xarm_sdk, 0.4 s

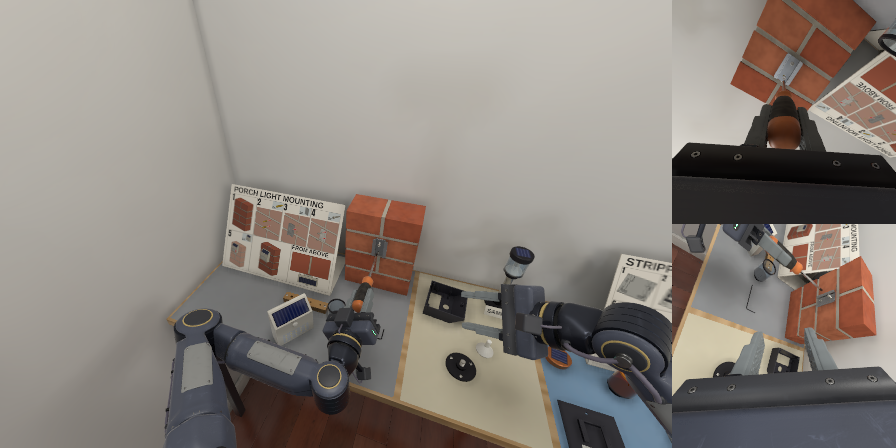R 467 -101 285, 41 70 -58, 68 19 71, 48. L 503 118 201, 100 0 -1, -1 89 -45, 29. Base. Camera 56 29 747, 76 27 -59, 33 -94 0
right.set_servo_cartesian([467.4, -100.8, 285.5, 129.4, -23.3, 131.3])
right.set_gripper_position(367)
left.set_servo_cartesian([503.5, 118.5, 200.9, -91.3, 63.3, -91.0])
left.set_gripper_position(224)
base.move(0.0, 0.0, 0.0)

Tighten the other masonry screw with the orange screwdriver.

right.set_servo_cartesian([467.4, -100.7, 285.5, 129.3, -23.3, 131.4])
left.set_servo_cartesian([503.2, 118.7, 201.5, -90.4, 47.1, -90.2])
left.set_gripper_position(0)
base.move(0.2, 0.0, 0.0)
